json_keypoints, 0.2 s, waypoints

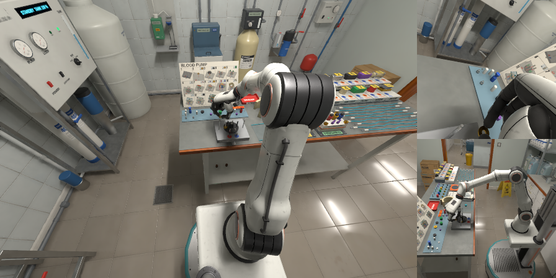R 664 -1 92, 1 1 -100, 65 76 1, 4, tips 24 47 155, 25 82 158, 9 64 89, -14 60 79, -31 59 72. Base. Camera 18 148 671, 63 -7 -77, -11 -99 0
{"arm": {"points": [662.2, -1.4, 212.2, 655.7, -10.0, 92.0, 671.4, 8.4, 92.3], "thumb": [24.2, 47.2, 155.4], "index": [25.5, 81.7, 157.6], "middle": [9.1, 63.8, 89.0], "ring": [-14.1, 60.1, 79.2], "little": [-31.1, 59.1, 72.0]}, "base": [0.0, 0.0, 0.000]}

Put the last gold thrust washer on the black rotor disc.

{"arm": {"points": [641.0, -48.4, 219.6, 634.2, -55.5, 99.6, 647.5, -40.6, 99.6], "thumb": [25.0, 52.9, 153.1], "index": [26.6, 75.6, 154.6], "middle": [9.1, 63.2, 89.3], "ring": [-14.5, 59.8, 79.2], "little": [-30.4, 59.1, 71.9]}, "base": [0.1, 0.0, 0.000]}
